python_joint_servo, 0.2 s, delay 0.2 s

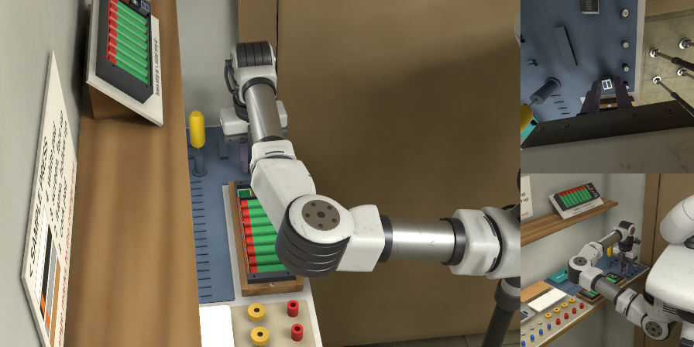R joints 4 100 84 96 79 95 -4, 558 -415 20, 0 0 -100, -99 11 0, 25. Torso joints 478. Camera 899 635 1021, -23 -69 -68, -95 32 0
arm.servo_j([0.064, 1.747, 1.458, 1.675, 1.382, 1.666, -0.074])
arm.gripper.move(0.025)
torso.move(0.478)

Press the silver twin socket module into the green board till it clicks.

arm.gripper.move(0.011)
